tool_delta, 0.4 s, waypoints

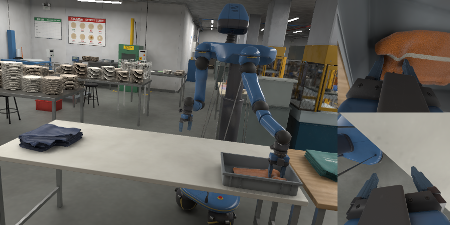R 179 642 1986, -5 100 -5, -69 -7 -72, 94. L 638 652 1319, 0 100 0, -99 0 14, 53. Base. Camera 687, 2 25 97, 100 -8 0

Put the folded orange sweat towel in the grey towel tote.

R500500499501500500500 L500496503500500501506 B500500500
